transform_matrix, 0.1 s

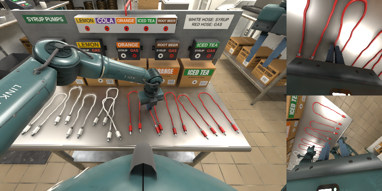R 419 -333 352, -1 -1 -100, -71 -71 1, 30. L 496 -32 31, 8 3 -100, 30 -95 0, 5. Base. Head 0 46. Camera 110 0 521, 70 0 -72, 0 -100 0
right matrix: 0.705 -0.709 -0.007 0.419 -0.709 -0.705 -0.006 -0.333 -0.001 0.009 -1.000 0.352; gripper: 0.030
left matrix: 0.950 0.300 0.084 0.496 0.298 -0.954 0.029 -0.032 0.089 -0.003 -0.996 0.031; gripper: 0.005
base: 0.000 0.000 0.000
head: -0.001 0.799

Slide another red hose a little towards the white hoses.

right matrix: 0.705 -0.709 -0.007 0.419 -0.709 -0.705 -0.006 -0.332 -0.001 0.010 -1.000 0.352
left matrix: 0.982 0.178 0.064 0.496 0.178 -0.984 0.008 -0.026 0.064 0.003 -0.998 0.035; gripper: 0.006
head: -0.003 0.798
